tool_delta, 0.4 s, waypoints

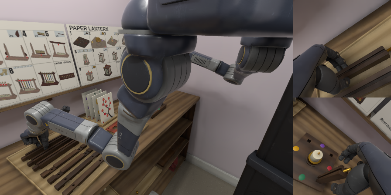R 109 312 912, 0 100 -2, -81 1 58, 56, tips 15 11 124, 24 82 126, 6 82 125, -10 40 64, -22 40 58. L -441 470 492, 0 100 0, 87 0 -50, 17, tips 15 -30 124, 23 -62 125, 6 -62 125, -10 -40 61, -21 -40 55. Base. Camera 498, 1 41 91, 100 -3 0

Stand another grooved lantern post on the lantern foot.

R512504447503503504500t500500500i500500500m500500500r500500501l501500501 L501500480500501500485t501483495i499508497m499508497r500499496l500499497 B500500500
